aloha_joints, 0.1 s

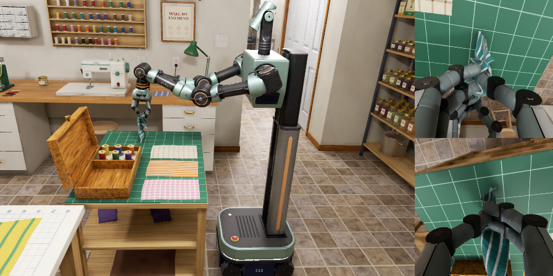R joints 62 -16 45 -2 -99 -159, 692 -49 966, 13 13 -98, -98 13 -11, 0, tips 0 1 143, 12 7 146, -12 13 145. L joints 66 -17 47 -4 -106 -159, 683 49 1013, 10 -9 -99, 99 12 9, 0, tips 0 0 144, 12 -12 145, -12 -9 147. Torso joints 699. Base. Camera 453 1667 1582, -7 -92 -40, -100 6 3
[1.148, -0.303, 0.815, -0.066, -1.851, -2.783, 0.00, 0.000, 0.000, 0.144, 0.012, -0.012, 0.145, -0.012, -0.009, 0.147, 1.086, -0.285, 0.781, -0.042, -1.723, -2.781, 0.00, 0.000, 0.001, 0.143, 0.012, 0.007, 0.146, -0.012, 0.013, 0.145, 0.699, 0.000, 0.000, 0.000]

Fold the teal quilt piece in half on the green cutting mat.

[1.161, -0.304, 0.831, -0.075, -1.839, -2.788, 0.00, 0.000, -0.008, 0.139, 0.012, -0.007, 0.143, -0.012, 0.002, 0.143, 1.090, -0.287, 0.806, -0.049, -1.720, -2.785, 0.00, 0.000, 0.008, 0.139, 0.012, 0.000, 0.142, -0.012, 0.008, 0.143, 0.699, 0.000, 0.000, 0.000]
